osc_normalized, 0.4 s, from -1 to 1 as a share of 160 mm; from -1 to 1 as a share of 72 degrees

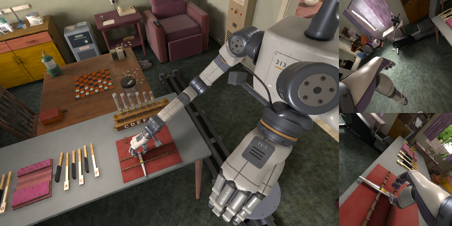R 556 -449 869, 10 -4 -99, 91 -39 11, 25, tips 15 27 124, 24 67 125, 6 67 125, -10 40 66, -22 39 59. L 572 88 1416, 0 0 -100, -100 0 0, 96, tips 15 12 123, 21 -106 124, 4 -106 125, -13 -107 122, -28 -104 102. Base. Camera 748 147 1816, -40 -55 -74, -74 67 -10

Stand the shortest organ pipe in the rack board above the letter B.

[0.014, -0.011, -0.098, 0.009, 0.022, 0.008, 0.47, 0.000, 0.000, 0.000, 0.000, 0.000, 0.000, 0.000, 0.000, 0.000, 0.000, 0.000, 0.000, 0.000, 0.000, 0.000, 0.000, 0.000, 0.000, 0.000, 0.000, 0.000, -1.00, 0.000, 0.000, 0.000, 0.000, 0.000, 0.000, 0.000, 0.000, 0.000, 0.000, 0.000, 0.000, 0.000, 0.000, 0.000, 0.000, 0.000, 0.000]
